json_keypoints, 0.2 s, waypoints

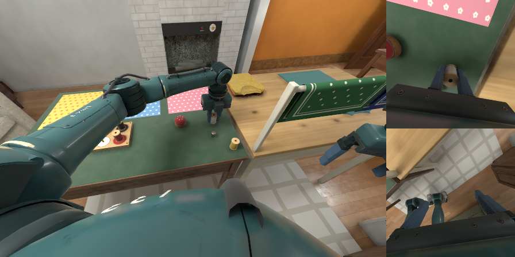R 369 -326 917, 0 0 -100, 0 -100 0, 110. L 558 48 812, 0 1 -100, 42 -91 0, 28. Base. Head 15 48. Camera 105 20 1241, 65 17 -74, 26 -97 0
{"right": {"points": [369.1, -326.5, 1036.7, 369.0, -261.4, 916.7, 369.1, -391.4, 916.6]}, "left": {"points": [557.3, 47.8, 931.9, 567.6, 26.7, 811.8, 547.7, 70.3, 812.0]}, "base": [0.0, 0.0, 0.000], "head": [0.261, 0.839]}

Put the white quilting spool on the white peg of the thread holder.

{"left": {"points": [555.3, 51.6, 956.9, 564.5, 32.9, 836.8, 546.9, 71.4, 837.0]}}
